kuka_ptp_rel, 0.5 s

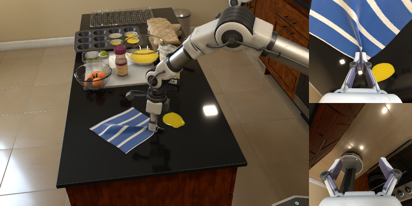R joints 121 0 68 0 -52 0, 679 -248 999, 0 0 -100, 0 -100 0, 96. L joints 121 21 77 -20 -36 22, 651 432 948, 12 6 -99, 43 -90 0, 2. Torso joints 710. Camera 50 1151 1725, 51 -63 -58, -79 -61 -3

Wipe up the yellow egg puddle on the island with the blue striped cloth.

L: PTP_REL {A1 1.46, A2 -4.44, A3 4.78, A4 5.17, A5 -2.16, A6 10.63}
L: GRIP(0.2)
